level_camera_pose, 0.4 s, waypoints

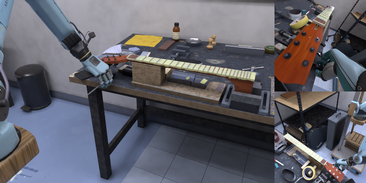R -165 527 1010, 7 96 28, 87 8 -49, 20, tips 15 29 124, 21 63 125, 4 64 125, -12 64 122, -28 66 110. Camera 542, -2 50 86, 100 3 0
R459632503507596528587508451020t500500500i500500500m500500500r500500500l500500500

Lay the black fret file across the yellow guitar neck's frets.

R459632503507596528587508451001t502524491i500489497m500493497r500495500l500496500
